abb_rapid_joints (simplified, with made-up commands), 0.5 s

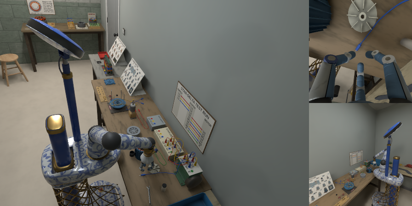R joints 90 51 70 129 114 -54 -60, 348 -194 94, -2 -1 -100, -10 -99 1, 29, tips 0 -23 146, 20 12 147, -19 12 146. Torso joints 585. Base. Camera -59 -966 1302, 37 71 -59, 92 -39 11
MoveAbsJ [89.9,50.9,70.3,129.0,113.9,-54.4,-60.3], v10, fine, tool0;
g_MoveTo 29.3;
Set_thumb [0.0,-22.6,146.3];
Set_index [19.6,11.6,146.7];
Set_middle [-19.4,11.6,146.1];
Set_torso [585.0];
Set_base [0.0,0.0,0.0];

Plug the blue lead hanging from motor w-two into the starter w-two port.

MoveAbsJ [89.1,52.0,68.5,129.2,111.8,-53.2,-59.9], v20, fine, tool0;
g_MoveTo 29.8;
Set_thumb [0.0,-22.7,146.3];
Set_index [20.1,11.5,146.7];
Set_middle [-19.3,11.6,146.1];
Set_base [0.0,-0.1,0.0];
